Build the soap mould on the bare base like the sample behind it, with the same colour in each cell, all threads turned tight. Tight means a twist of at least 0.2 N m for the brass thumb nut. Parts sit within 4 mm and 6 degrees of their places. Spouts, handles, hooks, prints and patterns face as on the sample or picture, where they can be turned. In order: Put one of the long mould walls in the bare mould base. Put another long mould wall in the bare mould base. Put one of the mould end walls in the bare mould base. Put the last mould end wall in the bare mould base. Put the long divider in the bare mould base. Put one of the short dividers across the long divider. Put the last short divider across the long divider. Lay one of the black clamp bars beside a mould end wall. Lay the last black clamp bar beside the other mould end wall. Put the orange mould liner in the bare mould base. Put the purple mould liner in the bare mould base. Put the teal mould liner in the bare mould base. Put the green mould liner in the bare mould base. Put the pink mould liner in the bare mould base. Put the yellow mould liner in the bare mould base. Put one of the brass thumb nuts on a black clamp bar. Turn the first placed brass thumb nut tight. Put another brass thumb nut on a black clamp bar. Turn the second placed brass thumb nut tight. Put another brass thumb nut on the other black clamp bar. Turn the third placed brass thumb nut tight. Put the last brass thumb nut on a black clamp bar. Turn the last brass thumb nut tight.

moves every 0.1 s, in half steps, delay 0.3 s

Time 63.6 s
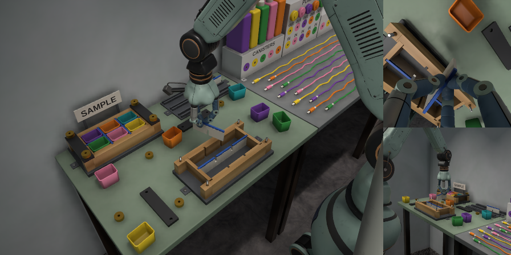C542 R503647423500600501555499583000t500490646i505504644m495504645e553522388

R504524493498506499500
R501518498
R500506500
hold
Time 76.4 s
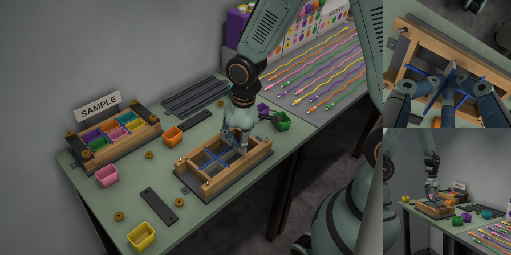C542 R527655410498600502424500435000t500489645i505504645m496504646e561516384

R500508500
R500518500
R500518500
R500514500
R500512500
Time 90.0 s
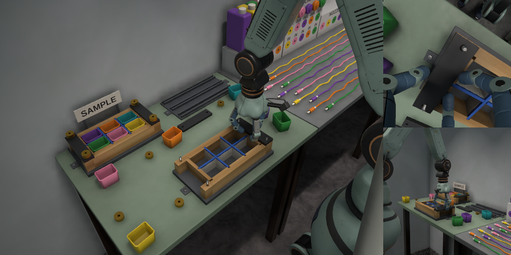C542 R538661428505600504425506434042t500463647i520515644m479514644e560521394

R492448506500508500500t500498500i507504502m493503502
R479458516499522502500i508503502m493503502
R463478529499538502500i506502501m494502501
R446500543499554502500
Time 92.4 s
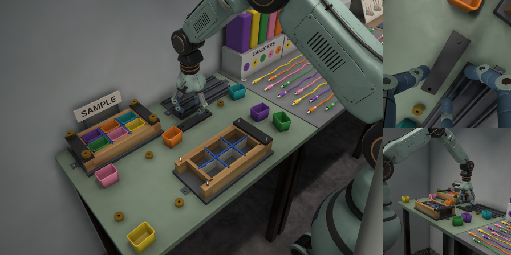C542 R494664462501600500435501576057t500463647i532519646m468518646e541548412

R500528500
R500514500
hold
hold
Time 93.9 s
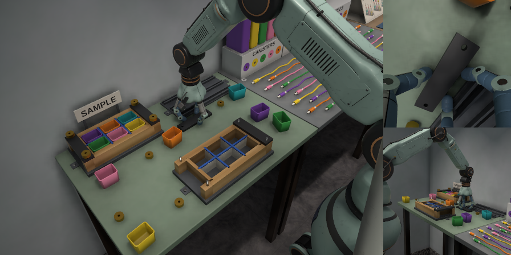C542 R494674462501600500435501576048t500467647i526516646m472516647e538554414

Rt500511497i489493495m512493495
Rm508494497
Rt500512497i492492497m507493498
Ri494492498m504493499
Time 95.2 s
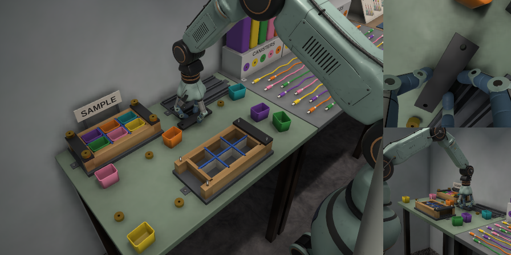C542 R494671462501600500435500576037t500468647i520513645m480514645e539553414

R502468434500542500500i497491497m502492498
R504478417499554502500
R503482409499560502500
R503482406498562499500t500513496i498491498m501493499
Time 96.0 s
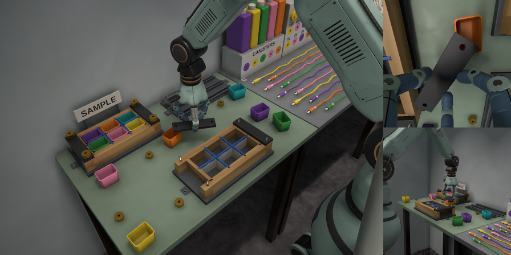C542 R495656435500600501491500600038t500467647i520512645m479513645e544533398

R504482402498564499500
R504484404498564499500
R503486414497558500500
R502490429499548502500
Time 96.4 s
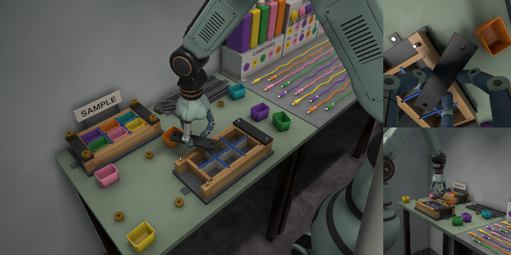C542 R496652413500600501538499592038t500468647i520512645m479513646e547525387

R501502452500534500500
R500514469498522499500
R500520484
R501520496
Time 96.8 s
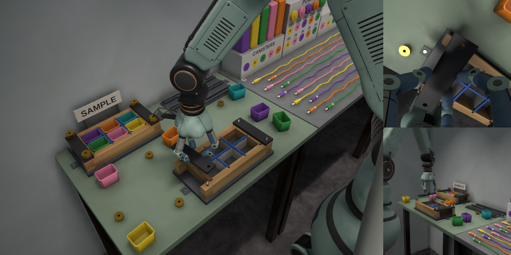C542 R497650396500600501571499570038t500467647i520512645m479513646e549520379

R500512500
hold
hold
R500504503496502502500
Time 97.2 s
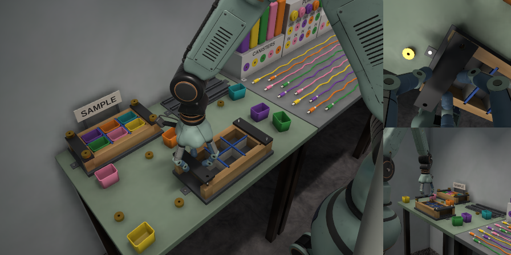C542 R497654393501600500576499565038t500468647i520512645m479513646e547522378

R501508506495502503500
R500510503
R500510500499500502500
R500510500
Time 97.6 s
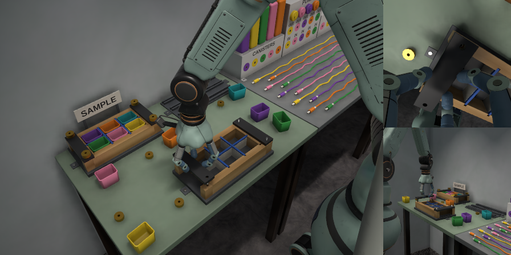C542 R497655393500600498576501565038t500468647i520512645m479513646e547522379

R500508500
hold
hold
Ri498492498m500492498
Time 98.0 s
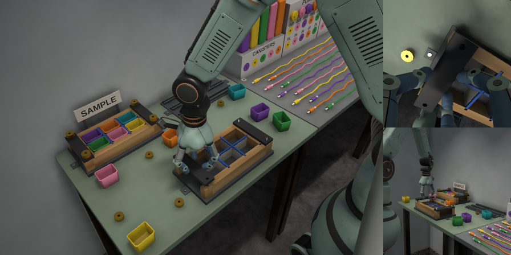C542 R497657393499600497576503565038t500467647i520512645m479513646e546523380

hold
R500502500
R500508500498500499500t500512496i492495496m508496496
R500514500
R502516501
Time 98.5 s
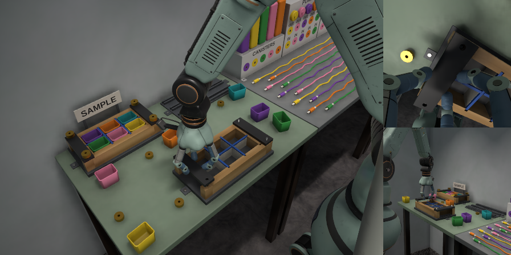C542 R497657393499600497576503565038t500467647i520512645m478512645e545523380

R502512501
R502508501m504494499
hold
Ri496493498m503494498
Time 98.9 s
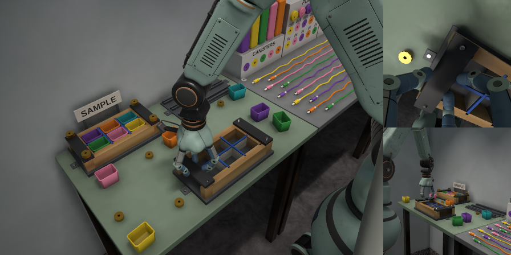C542 R497660393499600497576503565035t500468646i518513644m482514644e543525381

hold
Rt500509497i497495498m502495498
Rt500503499i499498499m501498499
R500500500t500499500i501501500m499501500
Rt500497500i503502500m497502500
Rt500497500i503502500
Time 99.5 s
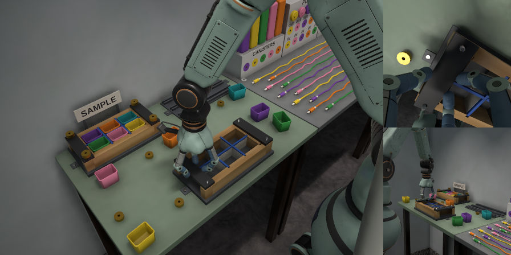C542 R497661393499600497576503565036t500467646i518513644m481513644e543525381

hold
Rt500501500i505502501m495502501
R500498500t500502500i507502502m493502502
R500490500i507501502
R500478500500498500500i505501501m496501501
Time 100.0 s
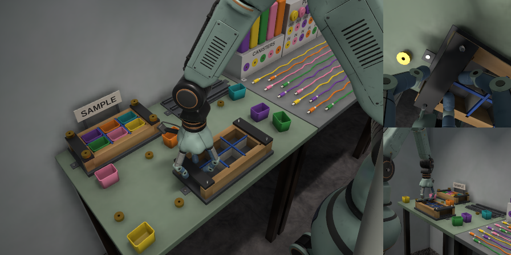C542 R497661393499600497576503565043t500464647i521515644m479515644e543525381

R498460506500494500500
R494448513500486500500t500506500i496497500m504497500
R484456528500470500500t500512500i491494500m509494500
R476476545501452498500t500512500i491494500m509494500
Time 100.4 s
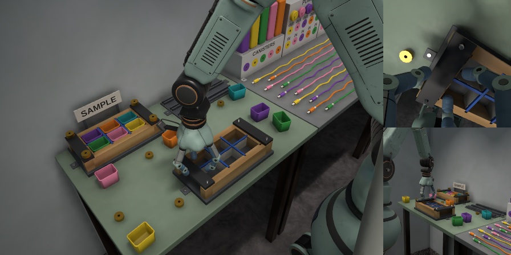C542 R497657394499600497575503566050t500466647i528517646m472517646e544524381

R469494560503436500500t500506500i496497500m504497500
R462502570503424500500t500508497i490494496m510494496
R461506575502418501500t500504500i497498500m503498500
R461506575502418501500t500501500
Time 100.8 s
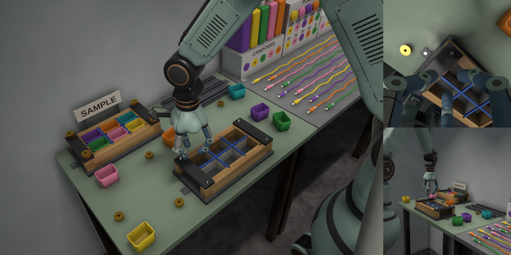C542 R493649401500600497554502584030t500477647i520512646m480512646e548522381

R463506573502418501500t500510496i488493494m512493494
R461506575502418501500t500500501i500500501m500500501
R461506575502420501500t500506497i492495496m508495496
R464506569502422501500t500495503i506503504m494503504
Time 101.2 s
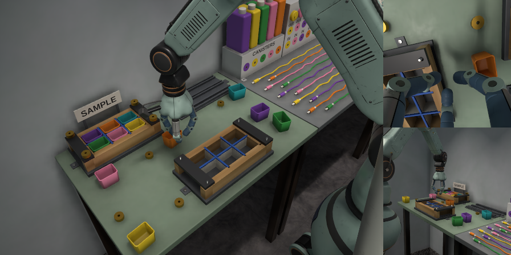C542 R485650417501600498496502600021t500482646i516509646m484509646e542529388

R470508558503434503500t500496502
R477514546503448503500
R487518528502468501500
R493520512500486500500i501501500
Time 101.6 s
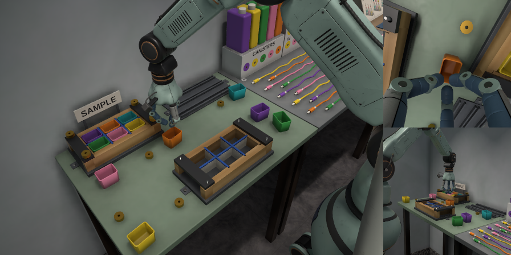C542 R476651433501600499441501581012t500485645i512507645m488507645e536538395

R497512503
hold
hold
R500500500
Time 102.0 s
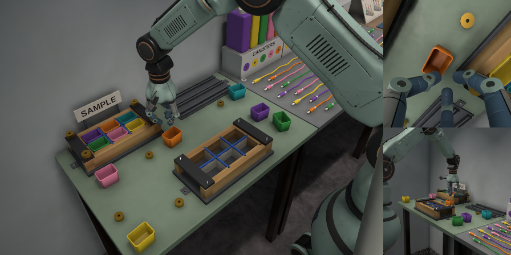C542 R474655438501600500426501567020t500482647i516509647m484509647e533543399

R500504500
R500514500
R500524500
R500536500
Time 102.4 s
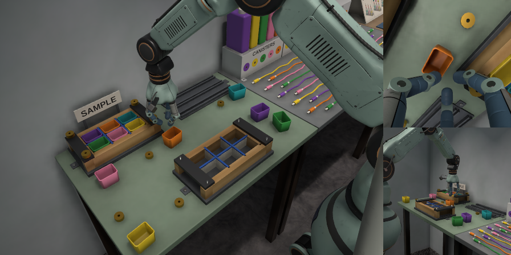C542 R474655438500600500426500567020t500482647i516509647m484509647e533544399

R500542500
R500538500
R500528500t500505500i496498500m505497500
R500516500
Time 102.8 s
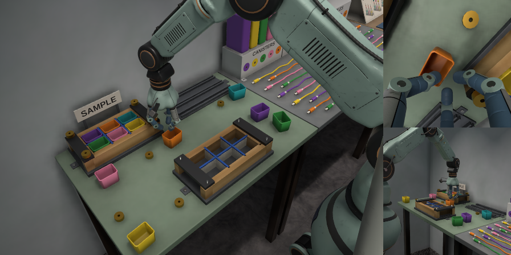C542 R474662438501600500426501567020t500482647i516509647m484509647e532546400

R500504500500502500500t500505500i495497500m505497500
Rt500505500i495497500m505497500
Rt500505500i495497500m505497500
Rt500506500i495497500m506497500
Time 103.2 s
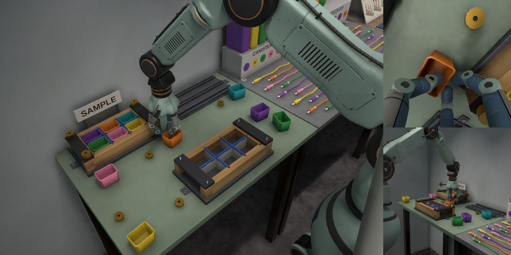C542 R474667438500600500426500567012t500486647i513508647m488507647e530550401

Rt500500499i495497499m501499499
Rt500502499m502498498
Rt500508496i493495495m508494494
Rt500513494i488492491m515491491
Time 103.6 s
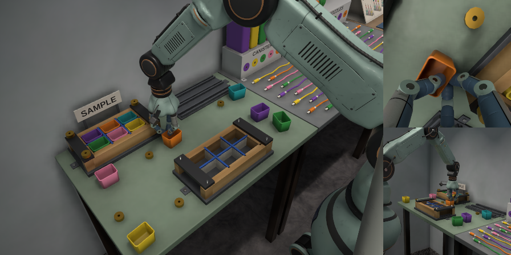C542 R474667438500600500426501568004t500490648i509506648m492505648e530550401

Rt500516492i484490488m518489488
R500498500
R500490500
R501480498
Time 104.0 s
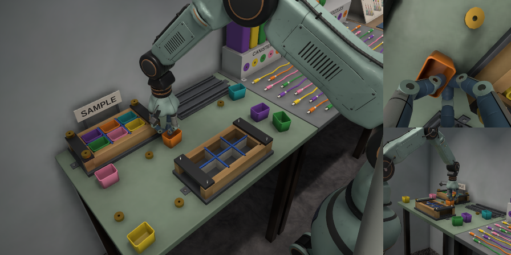C542 R474667438501600500426501568000t500490647i506505646m494505646e530550401

R505466497
R511452493
R527452486500502500500
R545460477500504500500
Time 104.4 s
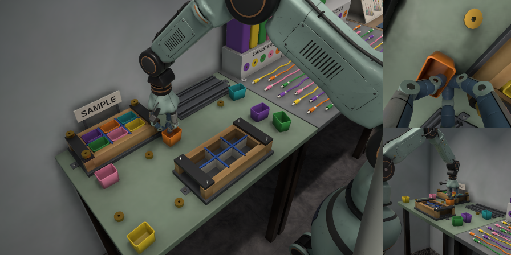C542 R474664438501600500426501568000t500491647i506505646m495505646e531548401

R565468466500508500500
R581472458500508500500
R590474455500508500500
R589476452498510499500
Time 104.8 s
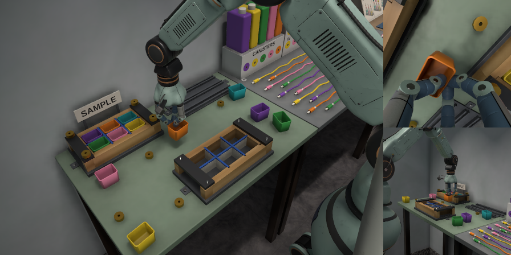C542 R482654434500600500428500569000t500491647i506505646m495505646e537539397

R577478457498508499500
R562484466498506499500
R545496477
R530508486500502497500
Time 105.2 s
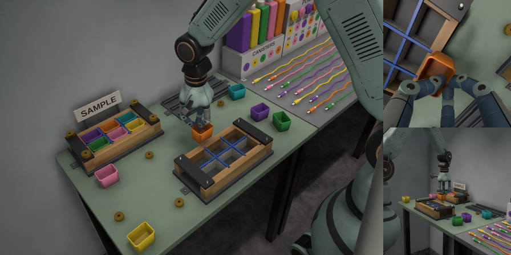C542 R501649424499600500433499574000t500491647i506505646m495505646e549525390

R514516493
R505518497
hold
R499504502
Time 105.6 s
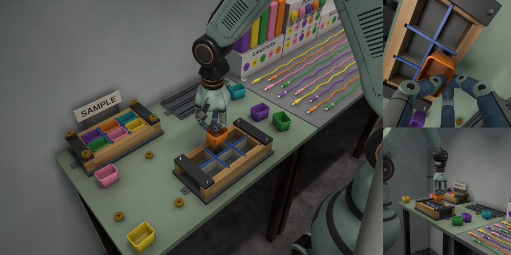C542 R510649419500600500435500576000t500491647i506505646m495505646e556520386

hold
R500500500
R500500500
R499506502495502496500
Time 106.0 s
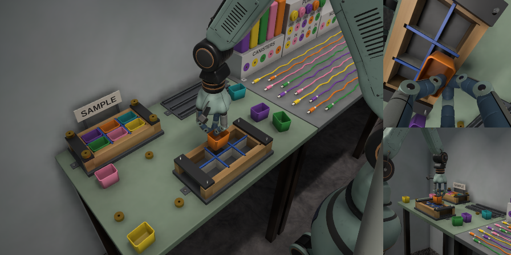C542 R510651419500600500435500576000t500491647i506505646m495505646e555521387

R497514503494502492500
R497524503494500492500
R499530502495500493500
R500534500
R500532500
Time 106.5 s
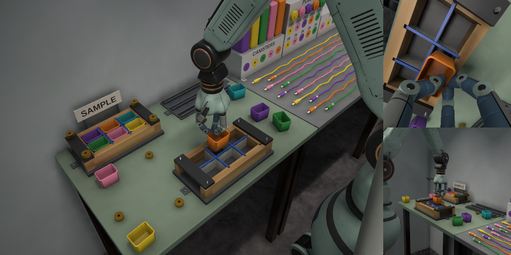C542 R510652420503600497436504576000t500491647i506505646m495505646e553523389

R500524500
R500514500
R500506500
hold
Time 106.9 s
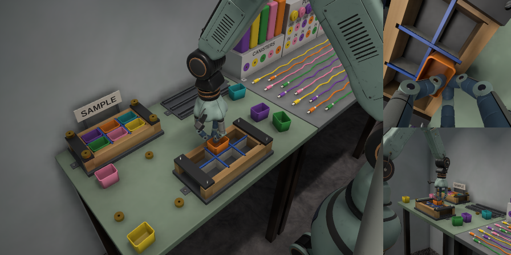C542 R510659420506600495436508576000t500491647i506505646m495505646e548527392

hold
Rt500508496i492495495m508494495
Rt500501500i499500500m501500500
Rt500498500i502501500m498501500
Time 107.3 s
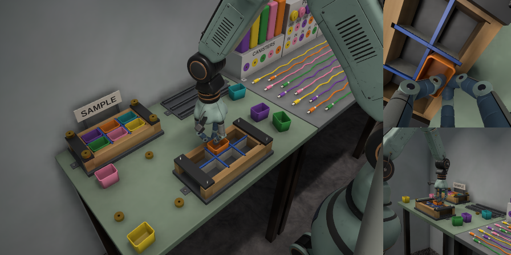C542 R510660420506600496436507576000t500491647i506504646m495504646e547528393

Rt500496499i504502500m496502500
Rt500495498i506503500m493504500
Rt500495499i508504501m491504501
Rt500498500i508504502m490505502
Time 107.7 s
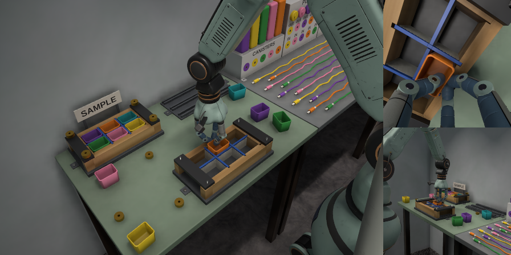C542 R510660420506600496436507576002t500488648i507505646m494505646e547528393

R500500500i508504503m491504503
R500488500t500501500i508504503m492504503
R502474501t500498500i509505503m491504503
R508456509i503502501m498501501
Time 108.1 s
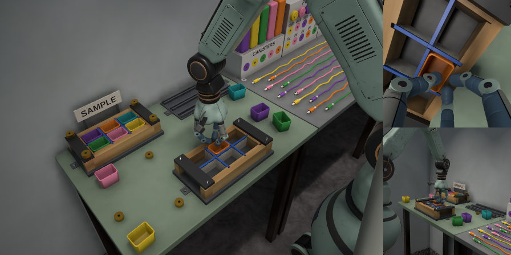C542 R510661420506600496436507576013t500483647i511507645m488507645e547528393

R517450520i499500500m502499500
R535466539500504503500i497498499m503498499
R553484562502506504500m503499499
R566498581503508503500
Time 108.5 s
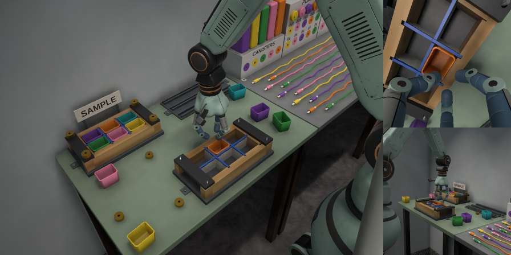C542 R511654421506600495436507576025t500482647i519511647m481511648e550525391

R578502594504510501500
R580504595503508503500
R581504596503508503500
R578504594504510501500
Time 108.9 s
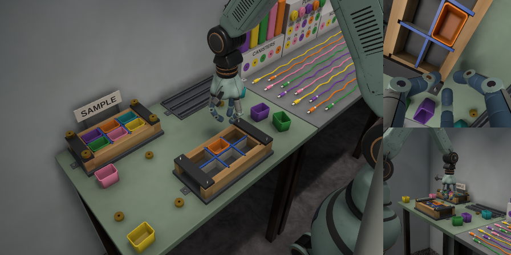C542 R523650436503600496440505579021t500481647i516509647m484510647e558522394

R575506585504508501500
R562508570504506501500
R545510553503506500500
R524516530
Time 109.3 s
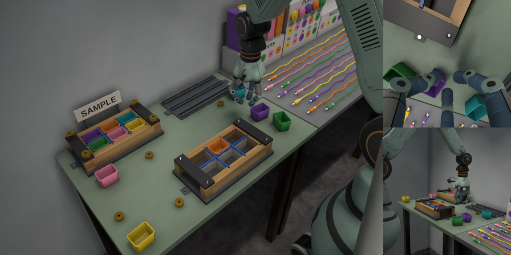C542 R541651457501600498445502584021t500481647i516509647m484510647e564525403

R508522512
R502514504
hold
hold
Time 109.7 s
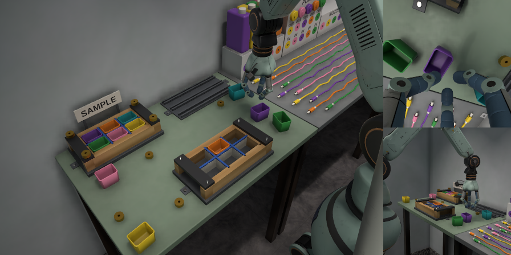C542 R549654467500600499448501585021t500481647i516509647m484510647e568529410

hold
R500514500
R499528502
R499538502
R500540500502500501500
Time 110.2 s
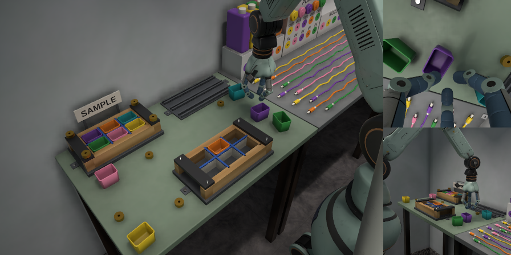C542 R549655467500600499448501585021t500481647i516509647m484510647e568530411

R500538500
R500528500t500505500i496498500m504497500
R500514500
R500504500t500505500i496498500m505497500
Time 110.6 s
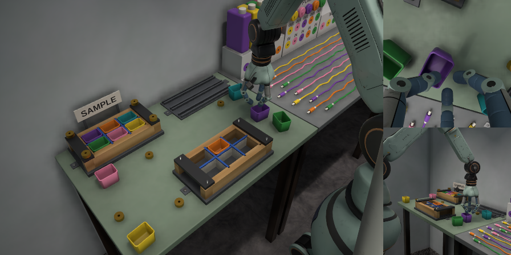C542 R549663467500600500448500585021t500481647i516509647m484510647e566533415

Rt500505500i495497500m505497500
Rt500505500m505497500
Rt500505500i495497500m505497500
Rt500500499i495497499m501499499
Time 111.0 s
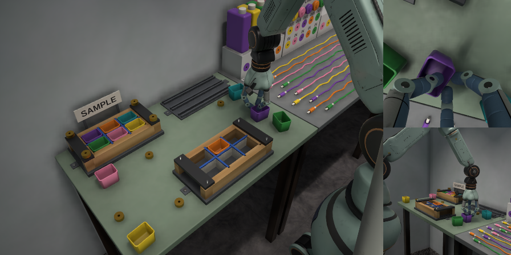C542 R549667467500600500448500585012t500486647i513507647m488507647e565536417

Ri494497499
Rt500505498i496497498m505497497
Rt500511496i492495494m511493494
Rt500515493i487491490m517490490
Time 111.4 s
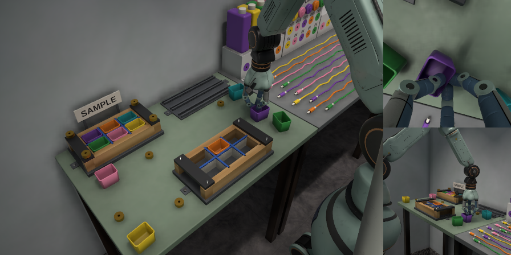C542 R549667467500600500448500585005t500489648i509506647m491505648e565536416

R500498500t500515492i485490489m517489489
R500490500m515489490
R498478499
R497458497
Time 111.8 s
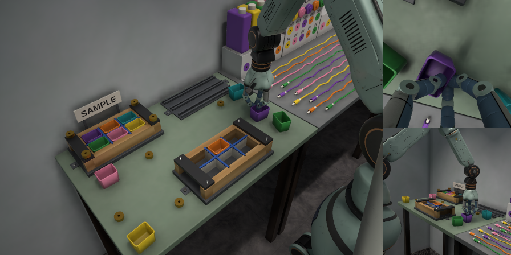C542 R549667467500600500448500585001t500491647i506505646m494505646e565536417

R495440493
R486428483
R473426470498498499500
R457440451498496499500
